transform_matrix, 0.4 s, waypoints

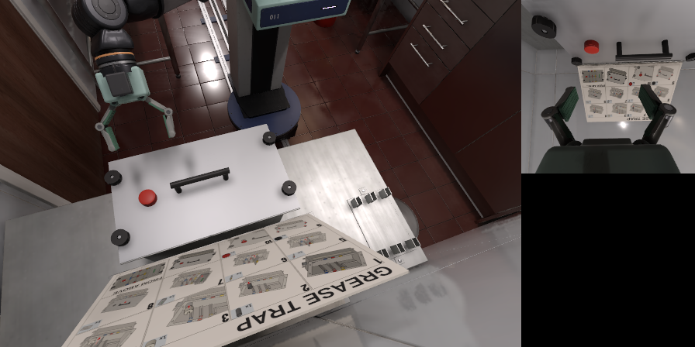R 615 -521 310, 76 -1 -65, 0 100 0, 96. Camera 931 -418 767, -38 19 -91, 32 95 6
matrix: -0.648 0.004 0.762 0.615 0.000 1.000 -0.005 -0.521 -0.762 -0.004 -0.648 0.310; gripper: 0.096

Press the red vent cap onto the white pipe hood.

done
